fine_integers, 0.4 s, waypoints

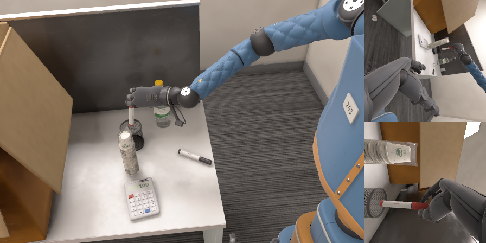R 662 -433 224, 51 -71 -48, 85 34 39, 7, tips 17 29 123, 25 59 125, 6 45 64, -14 43 56. L 341 70 110, -36 -93 11, -82 37 43, 96, tips 17 13 122, 29 -106 124, 6 -107 125, -18 -107 121. Camera 530 502 1004, -3 -72 -70, -100 8 -5
66164,-43286,22400,13565,15849,-2947,704,1697,2861,12338,2461,5943,12496,560,4488,6366,-1356,4282,5623,34079,7033,11017,10972,-10108,6073,9600,1685,1262,12197,2906,-10595,12350,560,-10687,12460,-1799,-10704,12098

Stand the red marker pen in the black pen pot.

65858,-43331,15238,13663,15888,-2845,0,1901,3673,12145,2361,5043,12195,560,4485,6375,-1341,4241,5645,34090,7059,11023,10964,-10118,6079,9600,1683,1261,12197,2905,-10594,12350,560,-10686,12460,-1799,-10705,12098
